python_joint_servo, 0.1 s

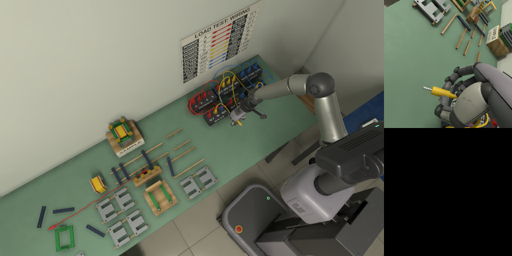R joints 134 14 10 105 18 -24 -90, 470 -106 118, -8 -19 -98, 36 91 -20, 2, tips 14 28 90, 19 46 92, 5 38 52, -8 36 47. Torso joints 797. Base. Camera 223 450 1329, 29 -28 -92, -68 -73 1
arm.servo_j([2.338, 0.251, 0.168, 1.825, 0.321, -0.419, -1.563])
arm.gripper.move(0.002)
arm.move_thumb(0.014, 0.028, 0.090)
arm.move_index(0.019, 0.046, 0.092)
arm.move_middle(0.005, 0.038, 0.052)
arm.move_ring(-0.008, 0.036, 0.047)
torso.move(0.797)
base.move(0.000, 0.000, 0.000)

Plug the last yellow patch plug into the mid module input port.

arm.servo_j([2.444, 0.205, 0.127, 1.932, 0.346, -0.204, -1.515])
arm.gripper.move(0.000)
arm.move_thumb(0.016, 0.036, 0.086)
arm.move_index(0.018, 0.039, 0.087)
